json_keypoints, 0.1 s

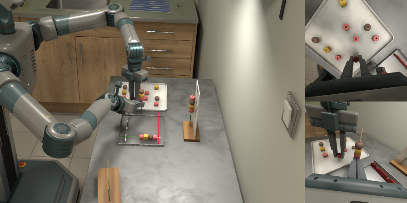R 638 -29 61, 54 72 -43, 80 -60 0, 2. L 602 55 38, 0 0 -100, 80 -60 0, 21. Base. Camera 695 -1573 1005, 0 86 -51, 100 2 3
{"right": {"points": [572.8, -114.9, 113.4, 629.2, -22.1, 61.2, 646.4, -35.1, 61.2]}, "left": {"points": [602.0, 55.4, 157.9, 618.3, 42.9, 37.9, 585.1, 67.9, 38.0]}, "base": [0.0, 0.0, 0.000]}

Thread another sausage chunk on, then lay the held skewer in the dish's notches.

{"right": {"points": [572.8, -114.9, 111.1, 629.7, -22.8, 58.3, 645.7, -34.8, 58.3]}, "left": {"points": [608.1, 47.2, 217.0, 623.6, 34.9, 97.0, 591.9, 58.9, 97.1]}, "base": [0.0, 0.1, 0.000]}
